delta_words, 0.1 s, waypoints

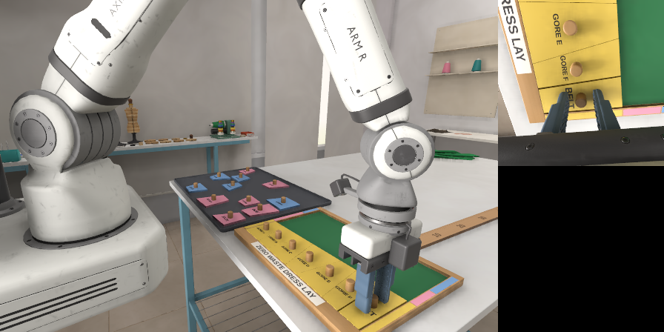R 182 289 338, 0 100 1, 88 0 48, 30. Base. Camera 318, 0 25 97, 100 0 0

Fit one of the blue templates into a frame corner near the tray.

R up 19 away 10 tipaway 0 B499500500
